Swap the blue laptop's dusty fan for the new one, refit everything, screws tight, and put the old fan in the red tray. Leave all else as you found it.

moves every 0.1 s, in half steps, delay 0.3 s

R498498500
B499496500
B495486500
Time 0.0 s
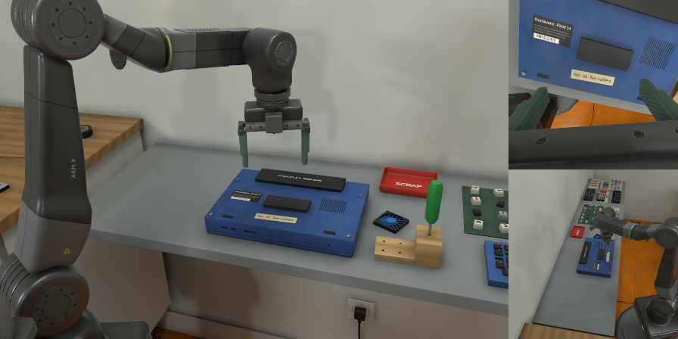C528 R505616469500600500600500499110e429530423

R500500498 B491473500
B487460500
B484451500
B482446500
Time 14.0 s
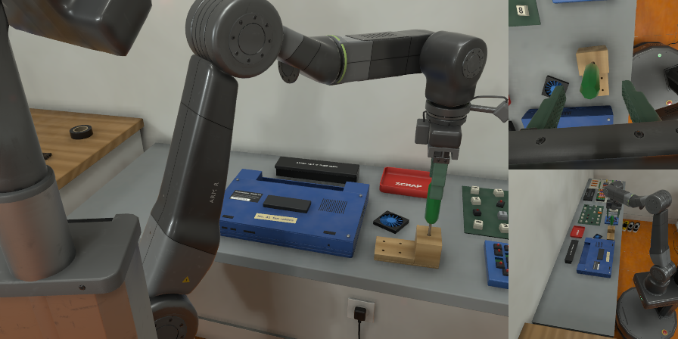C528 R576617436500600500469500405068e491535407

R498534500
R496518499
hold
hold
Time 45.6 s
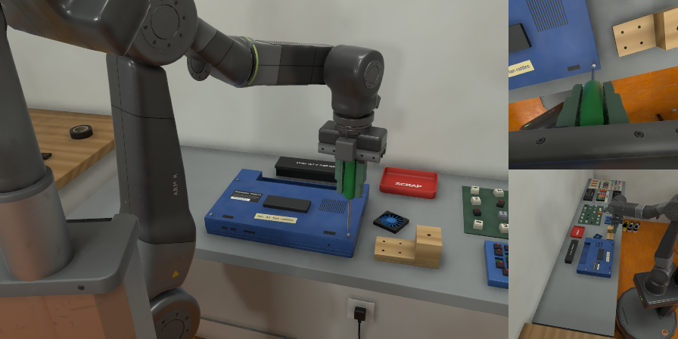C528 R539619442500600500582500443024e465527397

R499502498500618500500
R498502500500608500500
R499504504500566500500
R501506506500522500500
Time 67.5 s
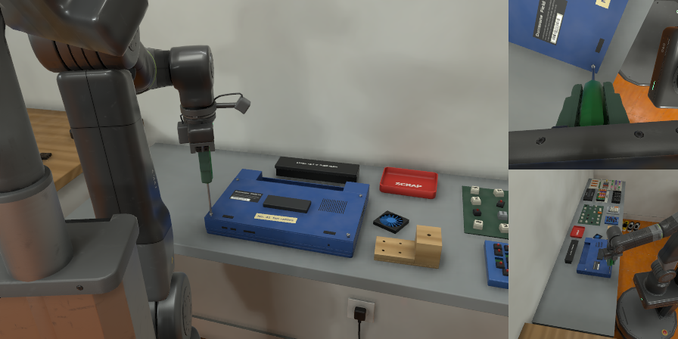C528 R469621467500600500522500402024e452525384

R500500500500392502500
R500500500500390502500
R498500500502390500500
R498500500502390500500
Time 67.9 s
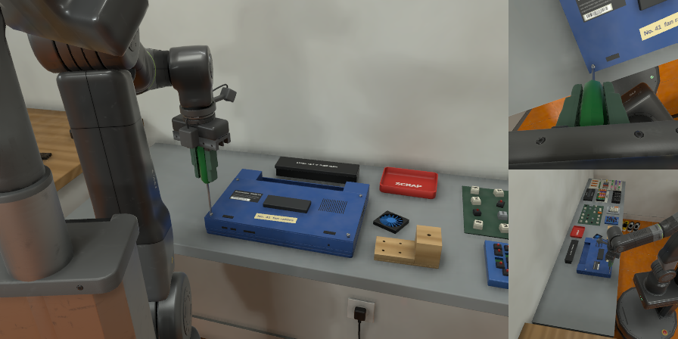C528 R469621467501600500587500451024e452525384

R498500500500390500500
R500500500500390502500
R500498500500390502500
R498498500500390502500
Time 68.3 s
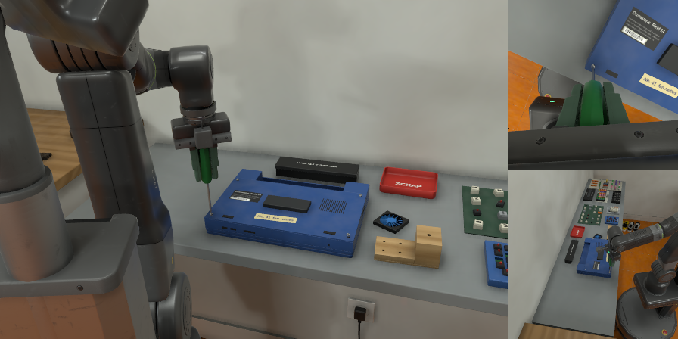C528 R469621467501600500595499532024e452525384

R498498500500402500500
R498496500500464500500
R498492500500532500500
R500492498500580500500
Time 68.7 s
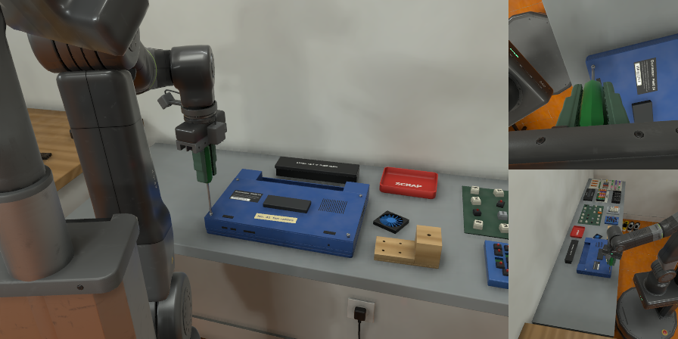C528 R469621467500600500548500588024e452525384

R500496500500606500500
R500498500500614500500
R500500500500616500500
R500500500500616500500
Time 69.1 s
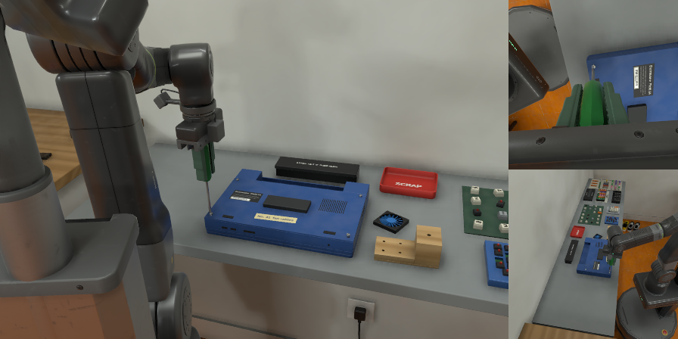C528 R469620467500600500549500587024e452525383

R498500500500616502500
R498498500500618500500
R500498500500618500500
R500500500500616500500
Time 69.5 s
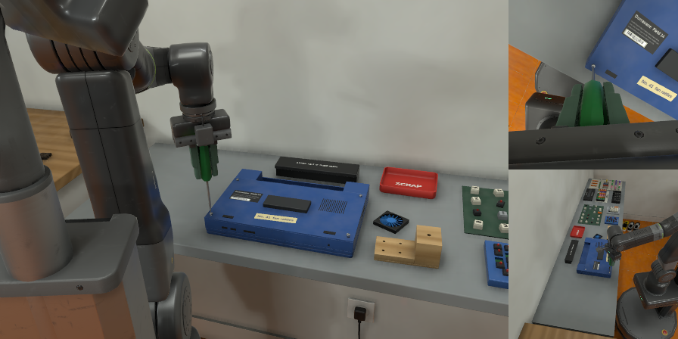C528 R469620467500600500596500528024e452525383

R500500500500616500500
R500500500500616500500
R500502498500616500500
R499504498500616500500
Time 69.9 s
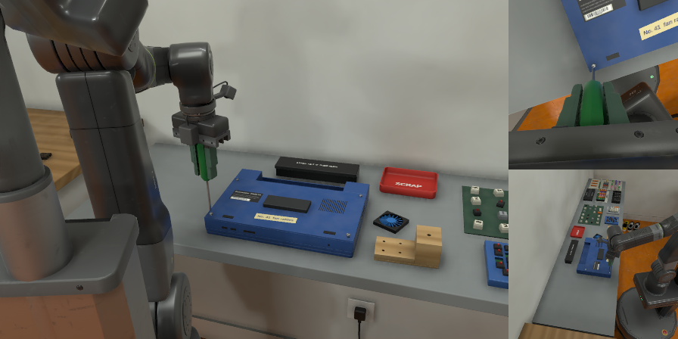C528 R469620467500600500582500443024e452525383

R499504498500608500500
R501504502500568500500
R503504507
R503506507
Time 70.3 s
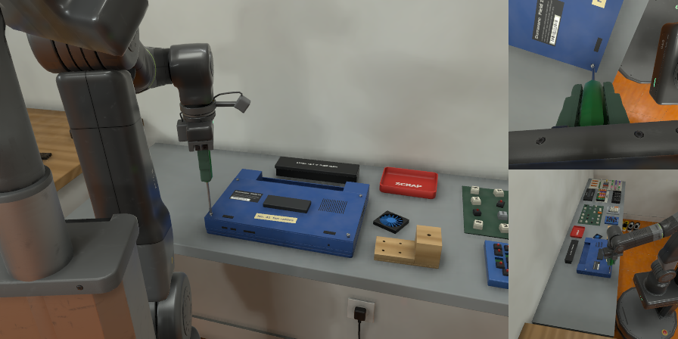C528 R469620467500600500507500400024e452525384

R501504504502500499500
R501502502502500499500
hold
R500502502502492499500
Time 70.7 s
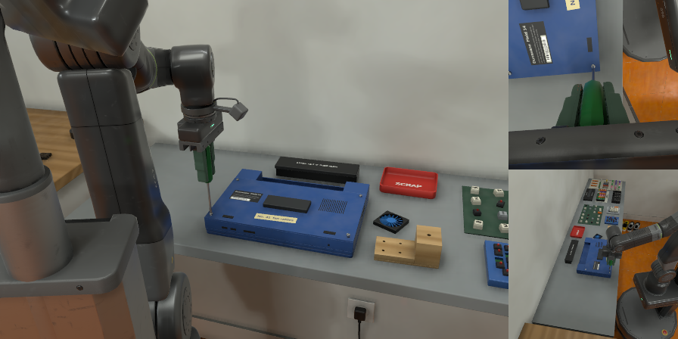C528 R469621468500600499466499406024e452525385

R500500500502452499500
R499500498502410500500
R499500498502394500500
R499500498502390500500
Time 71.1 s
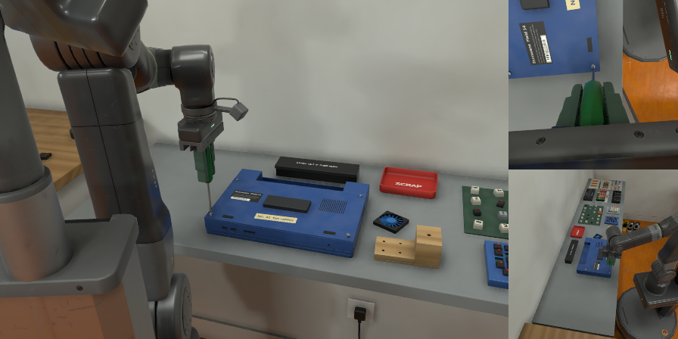C528 R469621468500600499466499406024e452525385

R500500500500390500500
R500500500500390500500
R500500500500390500500
R498500500500392500500
